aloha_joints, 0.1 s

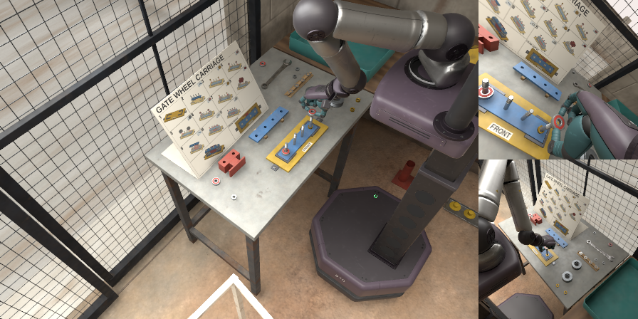R joints -45 74 -21 134 5 -55 40, 359 70 893, 0 0 -100, 100 0 0, 14, tips 17 26 107, 17 66 108, 7 45 63, -10 43 56, -22 42 51. Torso joints 883. Base. Camera -75 898 1883, 42 -42 -81, -76 -65 -6
[-0.791, 1.297, -0.375, 2.332, 0.094, -0.957, 0.701, 0.15, 0.017, 0.026, 0.107, 0.017, 0.066, 0.108, 0.007, 0.045, 0.063, -0.010, 0.043, 0.056, -0.022, 0.042, 0.051, 0.883, 0.000, 0.000, 0.000]

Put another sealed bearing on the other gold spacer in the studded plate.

[-0.786, 1.341, -0.361, 2.302, 0.110, -0.969, 0.700, 0.00, 0.018, 0.040, 0.101, 0.020, 0.050, 0.100, 0.007, 0.045, 0.062, -0.010, 0.044, 0.055, -0.021, 0.041, 0.052, 0.883, 0.000, 0.000, 0.000]
